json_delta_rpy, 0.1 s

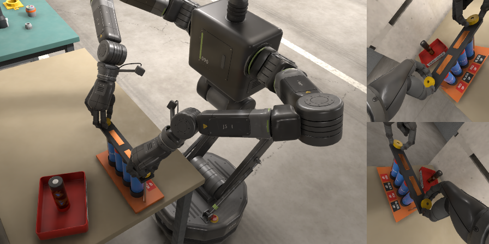R 482 -60 177, 0 0 -100, 83 56 0, 23, tips 15 28 124, 24 65 125, 6 67 125, -10 42 56, -22 42 51. L 491 183 176, 0 0 -100, -89 45 1, 22, tips 17 -28 124, 24 -65 125, 6 -66 125, -10 -42 56, -22 -42 51. Base. Camera 805 651 925, -49 -52 -69, -78 62 9

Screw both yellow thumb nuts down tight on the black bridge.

{"right": {"position": {"x": 0.3, "y": -0.3, "z": 0.0}, "rotation": {"roll": 0.1, "pitch": 0.1, "yaw": -7.0}, "grip": 0.08}, "left": {"position": {"x": 0.5, "y": -0.5, "z": 0.8}, "rotation": {"roll": 0.0, "pitch": -0.2, "yaw": -6.9}, "grip": 0.08}}
